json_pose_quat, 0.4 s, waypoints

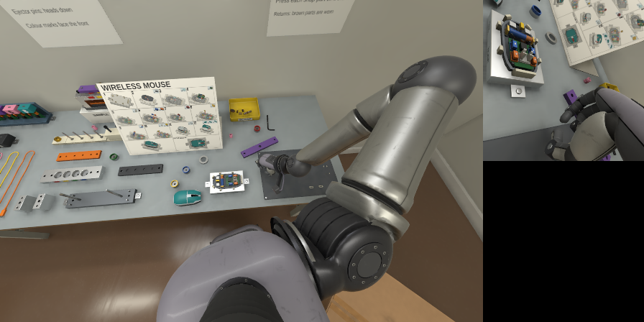R 334 -199 52, 0 0 -100, 90 43 0, 4, tips 15 27 90, 15 52 92, 6 36 62, -8 34 55. Base. Head -20 64. Camera 109 -23 685, 42 -15 -90, -34 -94 0
{"arm": {"position": [0.334, -0.199, 0.052], "rotation": [0.003, -0.535, -0.845, 0.000], "gripper": 0.004, "thumb": [0.015, 0.027, 0.090], "index": [0.015, 0.052, 0.092], "middle": [0.006, 0.036, 0.062], "ring": [-0.008, 0.034, 0.055]}, "base": [0.000, 0.000, 0.000], "head": [-0.345, 1.109]}

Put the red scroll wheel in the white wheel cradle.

{"arm": {"position": [0.306, -0.303, 0.050], "rotation": [-0.001, -0.725, -0.689, -0.001], "middle": [0.005, 0.036, 0.062]}}
